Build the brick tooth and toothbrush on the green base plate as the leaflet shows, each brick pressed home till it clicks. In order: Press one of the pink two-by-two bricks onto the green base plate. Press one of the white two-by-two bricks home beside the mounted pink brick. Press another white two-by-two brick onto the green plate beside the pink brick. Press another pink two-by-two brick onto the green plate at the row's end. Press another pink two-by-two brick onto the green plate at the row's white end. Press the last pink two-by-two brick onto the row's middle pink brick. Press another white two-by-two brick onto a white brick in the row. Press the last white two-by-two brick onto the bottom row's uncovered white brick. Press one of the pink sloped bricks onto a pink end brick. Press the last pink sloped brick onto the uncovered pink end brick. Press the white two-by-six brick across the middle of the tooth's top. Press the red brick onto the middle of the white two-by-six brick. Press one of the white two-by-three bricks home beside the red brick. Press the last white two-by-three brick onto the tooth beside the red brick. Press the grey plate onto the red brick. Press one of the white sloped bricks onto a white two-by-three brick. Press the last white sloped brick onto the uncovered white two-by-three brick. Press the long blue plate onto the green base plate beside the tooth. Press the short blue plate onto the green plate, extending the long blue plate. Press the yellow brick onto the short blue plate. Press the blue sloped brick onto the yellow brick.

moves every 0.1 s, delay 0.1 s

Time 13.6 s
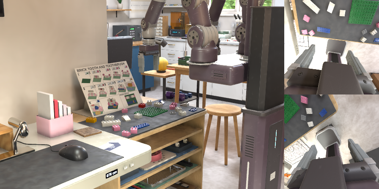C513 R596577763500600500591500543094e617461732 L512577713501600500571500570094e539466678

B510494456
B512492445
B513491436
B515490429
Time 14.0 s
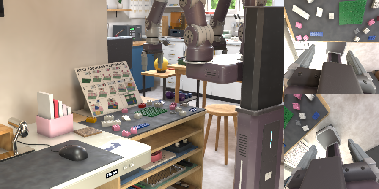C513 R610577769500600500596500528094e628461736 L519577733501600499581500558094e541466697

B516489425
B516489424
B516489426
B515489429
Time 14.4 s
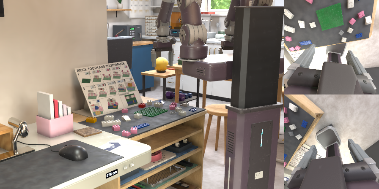C513 R629577775500600500600500509094e639461738 L533577757500600499591500542094e546466715

R500499498 B514490435
B512492444
B510494454
B507495465
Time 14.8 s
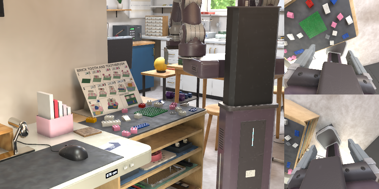C513 R649577776500600500599500490094e651461738 L552577777500600499597500523094e556466733

B505497477
hold
hold
hold
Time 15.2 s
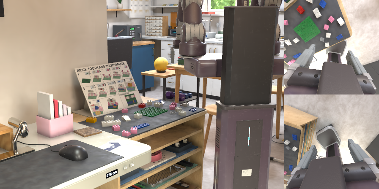C513 R657577775500600500598500482094e656461738 L559577784500600499599500516094e561466740

hold
hold
hold
R500501499 L500501499
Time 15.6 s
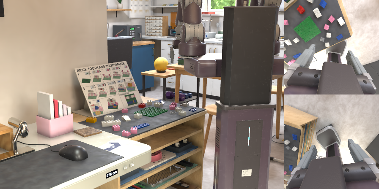C513 R656577775500600500598500482094e656461738 L559577784500600499599500516094e561466740

R500505499e500506500 L500505499e500506500
R500511499e500512499 L500511499e500512499
R500517499e500518499 L500517499e500518499
R500522499e500521501 L500522499e500521501
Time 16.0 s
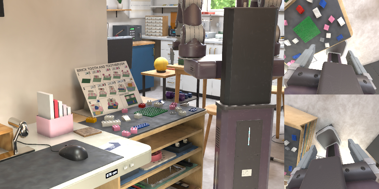C513 R656581775500600500598500482094e656466738 L559581784500600499599500516094e561471740

R500525499e500523504 L500525499e500523503
R500522499e500522502 L500522499e500522501
R500521499e500521500 L500521499e500522500
R500521498e500521500 L500520498e500521500
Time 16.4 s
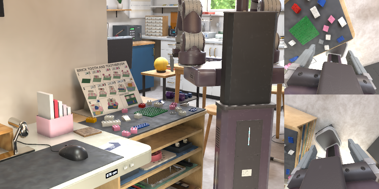C513 R656591775500600500598500482094e656473739 L559590784500600499599500516094e560479741

R500520499e500521500 L500520499e500521500
R500520500e500521500 L500520499e500521500
R500520499e500521500 L500520499e500521500
R500519499e500520499 L500519499e500520500
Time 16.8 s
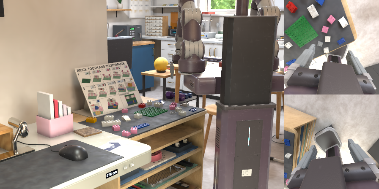C513 R656600775500600500598500482094e656483739 L559600784500600499599500516094e560488741

R500518499e500520499 L500519499e500520500
R500519499e500520500 L500519499e500520500
R500519499e500520500 L500519499e500520500
R500519499e500520500 L500519499e500520500
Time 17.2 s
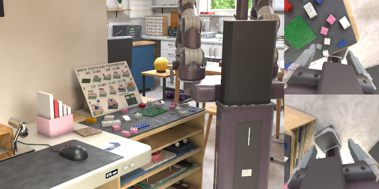C513 R656610775500600500598500482094e656494739 L559610784500600499599500516094e561499741

R500518499e500520499 L500518499e500520499
R500515499e500518496 L500515499e500518497
R500509499e500513495 L500509499e500513496
hold
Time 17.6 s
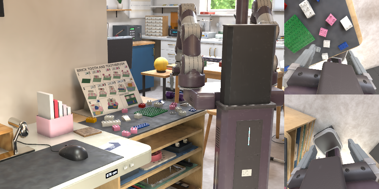C513 R656617775500600500598500482094e656501738 L559617784500600499599500516094e561506739

hold
hold
hold
hold
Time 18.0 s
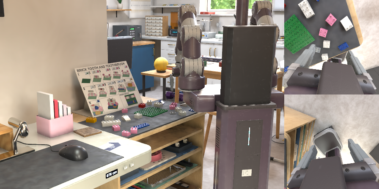C513 R656618775500600500598500482094e656501738 L559617784500600499599500516094e561507739

hold
Re500500501 Le500503497
hold
hold
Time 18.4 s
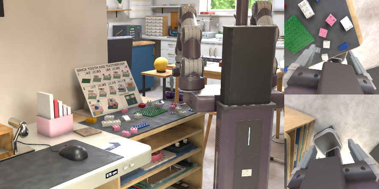C513 R656618775500600500598500482094e656501738 L559618784500600499599500516094e561507739

hold
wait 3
L498497499500501500460
L495496500500502500460
L491502502500503500469
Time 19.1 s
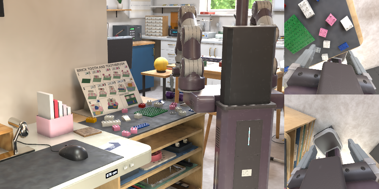C513 R656618775500600500598500482094e656501738 L559617784500600499599500515080e560507739

L488511503501504500500
L486522503501505500500
L485530502500506500500
L485533503500506501500
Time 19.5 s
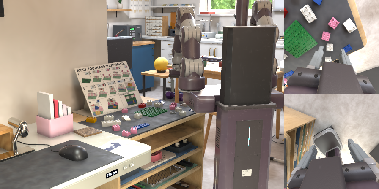C513 R656618775500600500598500482094e656501738 L554622785501600500600500509049e558510742

L487532503501505501500
L491524501501503500500
L494514500501502500500
L497506500
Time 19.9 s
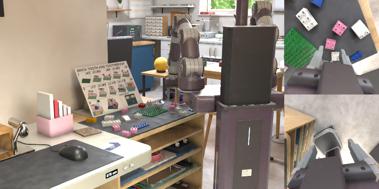C513 R656618775500600500598500482094e656501738 L549635787501600499600499502049e554519750

hold
hold
hold
hold
hold
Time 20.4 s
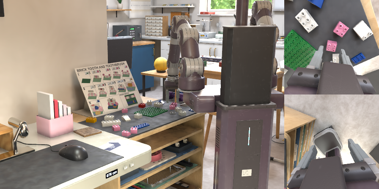C513 R656618775500600500598500482094e656501738 L548637787500600500600500501049e553520751

L500499499
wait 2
L500505500
L499512500500501500500
L499516500
L500516500
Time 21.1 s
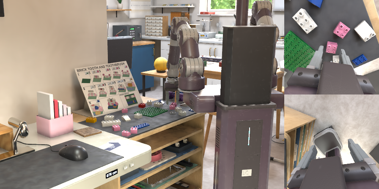C513 R656618775500600500598500482094e656501738 L548641787500600500600500500049e553523753

L500511499
L500505499501500501472
hold
L500500499500500500500
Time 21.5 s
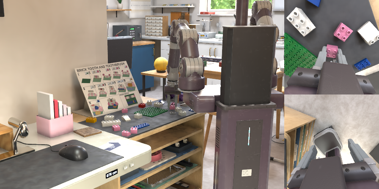C513 R656618775500600500598500482094e656501738 L548645787500600500600500500031e553525755

hold
L500498499500500500490
L498493498500501500500
L494486497500503500500
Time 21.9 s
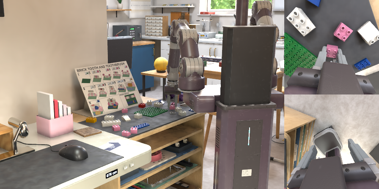C513 R656618775500600500598500482094e656501738 L547644787500600500600500500031e553525755

L482480493500509500500
L468478487500516500500
L453486482500523500500
L443495479499528501500
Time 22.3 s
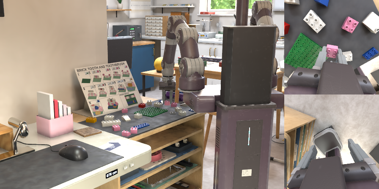C513 R657618775500600500598500482094e656501738 L537636783501600501598500483031e548520749

L442502478499529501500
L446505480500527502500
L460505484500520502500
L476503489499513501500
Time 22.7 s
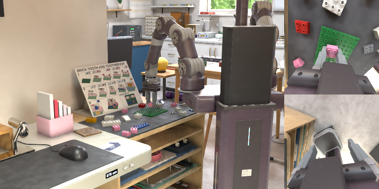C513 R656618775500600500598500482094e656501738 L514637775501600501584500445031e534520744

L488501495499507501500
L496500498500502501500
hold
L501499499
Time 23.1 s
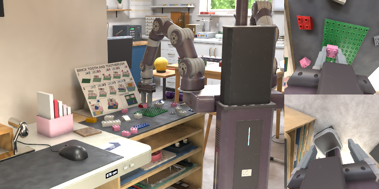C513 R656618775500600500598500482094e656501738 L509638774500600500579500438031e530522743

L501500499
L500504500
L500509500
L500508500
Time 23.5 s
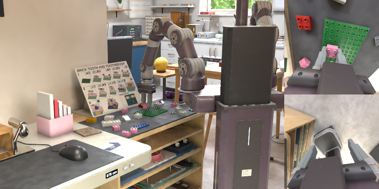C513 R656618775500600500598500482094e656501738 L509640774500600500579500438031e529523744

L500504500
L500502500
L501502499
L501504499
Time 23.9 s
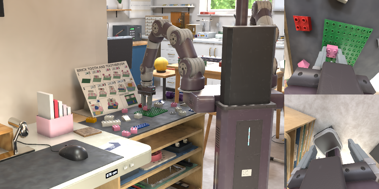C513 R656618775500600500598500482094e656501738 L509642774500600500579500438031e529524745

L501507499
L501509499
L501509499
hold
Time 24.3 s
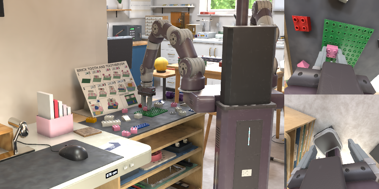C513 R657618775500600500598500482094e656501738 L509643774500600500579500438031e529525745

hold
L501505499
L501501499
L501500499
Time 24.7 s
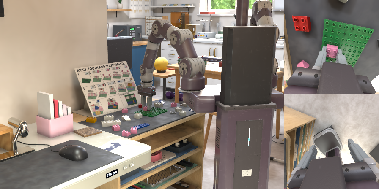C513 R656618775500600500598500482094e656501738 L509643774500600500579500438031e529525745

hold
hold
L501500499500500500512
hold
hold
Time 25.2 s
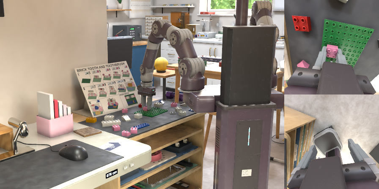C513 R656618775500600500598500482094e656501738 L509643774500600500579500438042e529525745

hold
L500495499
L500489499
L498483493
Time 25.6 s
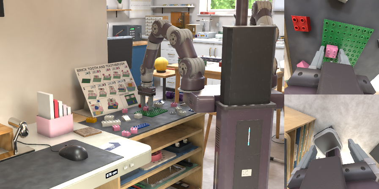C513 R656618775500600500598500482094e656501738 L509643774500600500579500438043e529525745

L494478482
L489481467500500500506
L483490454
L480499447
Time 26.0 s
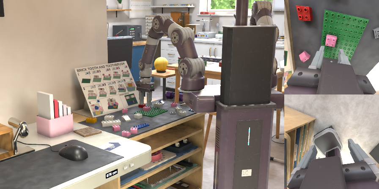C513 R656618775500600500598500482094e656501738 L507635766500600501579500438044e529518738

L480505446
L484506454
L489504467
L494502482
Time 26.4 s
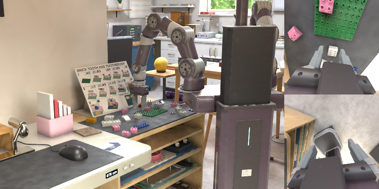C513 R656618775500600500598500482094e656501738 L498636745501600501579500438049e522516726

L498501492
hold
hold
hold
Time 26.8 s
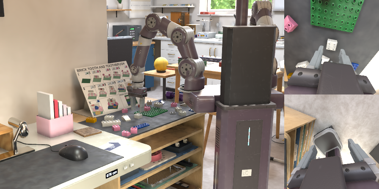C513 R656618775500600500598500482094e656501738 L497637741500600501579500438049e521516724

L501501501
L501503502499500500500
L501504502
L502505502
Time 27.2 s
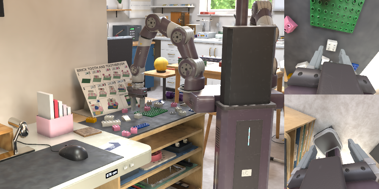C513 R656618775500600500598500482094e656501738 L497638741500600500579500438049e520517725

L502512501
L501518500500500501500
L500514500
L500506500500500500472
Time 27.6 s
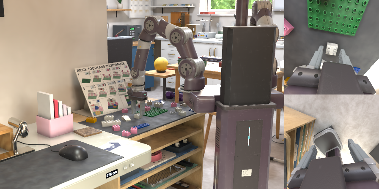C513 R656618775500600500598500482094e656501738 L497643742500600499579499438049e518521727

hold
hold
hold
L501498499500500501490
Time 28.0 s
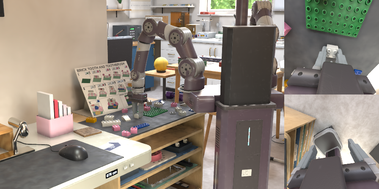C513 R656618775500600500598500482094e656501738 L497645742500600499579499438031e517522728

L501492500500500500490
L502485503
L504477514501500500500
L508474528
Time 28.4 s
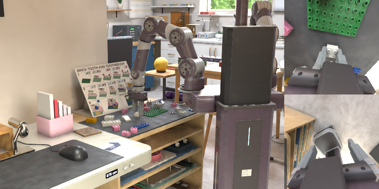C513 R656618775500600500598500482094e656501738 L497642742500600499579499438031e519520727

L513481544
L514492553
L512502544
L509507529501500499500
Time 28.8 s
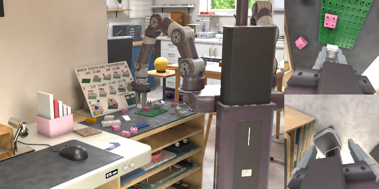C513 R656618775500600500598500482094e656501738 L502634762499600499579500438031e527518736

L505505514
hold
hold
L500499499
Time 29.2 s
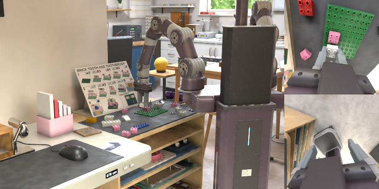C513 R656618775500600500598500482094e656501738 L504636767500600500579500438031e527520739

L500500499
L500503499
L500506499
L500509499
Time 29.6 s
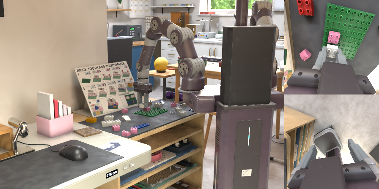C513 R656618775500600500598500482094e656501738 L504638767500600499579500438031e527521739

L500509499
L501508500
L502506500
L501504500
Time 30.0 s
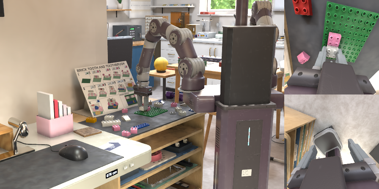C513 R656618775500600500598500482094e656501738 L504641767500600500579500438031e526523740

L501503500
L501505499
L501506499
L501508499
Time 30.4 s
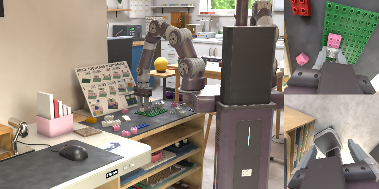C513 R656618775500600500598500482094e656501738 L504643767500600500579500438031e525525742

L501509499500500499500
hold
hold
L501504499
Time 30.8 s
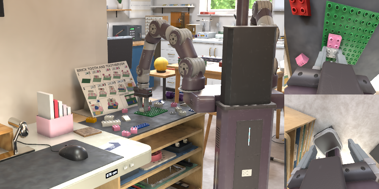C513 R657618775500600500598500482094e656501738 L504644767500600500579500438031e525525742

L501500499
hold
hold
hold
L501499499500500500512
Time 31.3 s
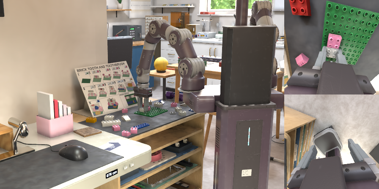C513 R656618775500600500598500482094e656501738 L504644767500600500579500438031e525525742

hold
hold
hold
L500496499
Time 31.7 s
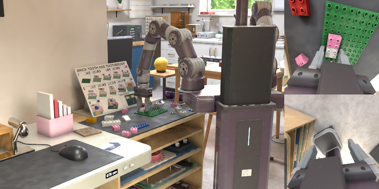C513 R656618775500600500598500482094e656501738 L504644767500600499579499438043e525525742

L500489499
L505482500500502500500
L514477502500505500500
L530480504500510500500
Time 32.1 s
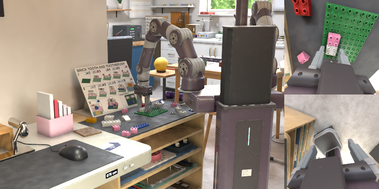C513 R656618775500600500598500482094e656501738 L505640767500600500578500438043e527522740

L548489507500517500500
L561497509500522500506
L568500510500525499500
L569502510500525499500
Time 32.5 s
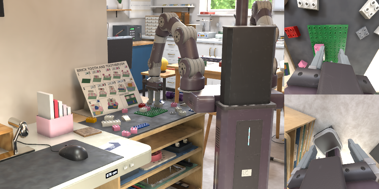C513 R656618775500600500598500482094e656501738 L523634770499600500562500421043e539516741

L566505509501524499500
L555506507501520499500
L538504505500514498500
L521502502500508498500
